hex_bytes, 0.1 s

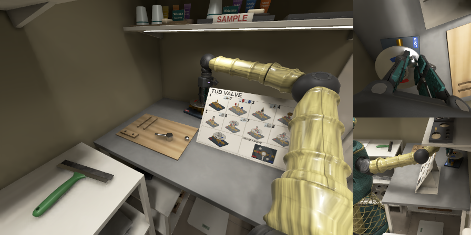R 178 355 825, 0 100 -1, -89 0 -45, 22. Base. Head -30 31. Camera 495, 0 52 86, 100 0 0

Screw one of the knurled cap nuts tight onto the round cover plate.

80280381E8057F47FFDAC800800800800800
